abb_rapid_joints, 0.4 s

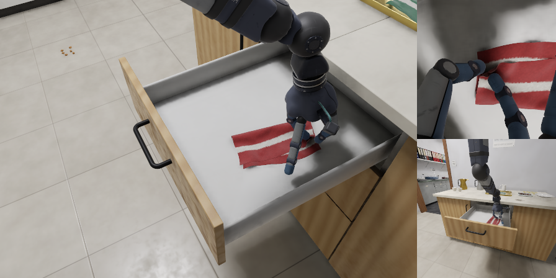R joints 13 -1 63 10 -52 -138, 278 -102 651, 15 -14 -98, -45 87 -19, 11, tips 0 -13 147, 112 0 132, 0 14 147, -114 0 129. Torso joints 462. Base. Camera -106 -419 1204, 25 59 -77, 88 -46 -6
MoveAbsJ [12.7,-0.7,63.2,9.7,-51.8,-138.3], vmax, fine, tool0;
g_MoveTo 10.9;
Set_thumb [0.0,-13.1,146.5];
Set_index [111.5,0.4,131.9];
Set_middle [0.2,13.8,146.8];
Set_ring [-114.4,0.1,129.1];
Set_torso [461.7];
Set_base [0.0,0.0,0.0];

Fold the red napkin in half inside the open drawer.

MoveAbsJ [16.4,0.8,60.9,4.6,-52.9,-137.6], vmax, fine, tool0;
g_MoveTo 0.0;
Set_thumb [0.0,-4.9,146.6];
Set_index [115.1,0.3,128.5];
Set_middle [0.2,4.9,146.9];
Set_ring [-115.1,0.1,128.6];
